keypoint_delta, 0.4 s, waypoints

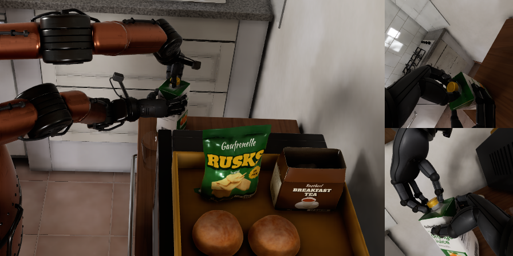R 35 995 1196, 51 19 84, 86 -11 -50, 59, tips 16 4 105, 17 75 105, 3 75 105, -10 75 102. L 40 953 1205, 2 100 -7, -23 -6 -97, 20, tips 13 -24 104, 18 -57 105, 3 -56 105, -11 -52 102. Camera 2019, 6 68 73, 100 -9 0

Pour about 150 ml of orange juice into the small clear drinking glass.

R500502502511499493487503507t499543489i500476497m500485497r500493500 L499499501520501517480500487t502488496i499509498m500504499r500500500
